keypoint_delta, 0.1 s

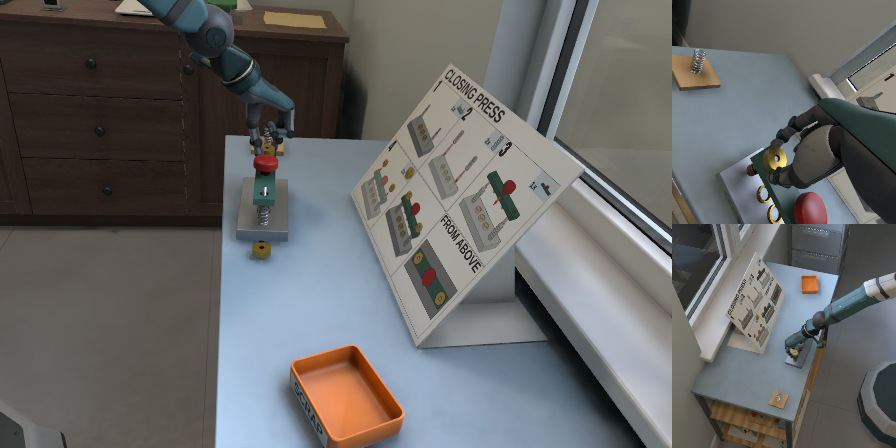R -81 405 925, 0 100 0, 87 0 49, 12, tips 6 26 125, 24 61 126, 7 45 74. Camera 502, 5 51 86, 99 -10 0

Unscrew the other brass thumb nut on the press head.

R500501500510499506490499494t500516498i499486496m500500500
